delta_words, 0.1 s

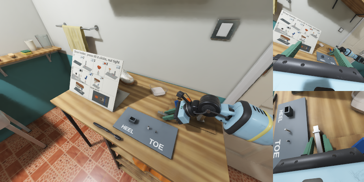R 163 444 324, -60 74 31, 45 0 89, 29. L -360 174 157, 58 7 81, 79 -26 -55, 110. Base. Camera 466, 0 64 77, 100 0 0

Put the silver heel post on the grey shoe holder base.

R right 0 close 29 L right 0 B500500500
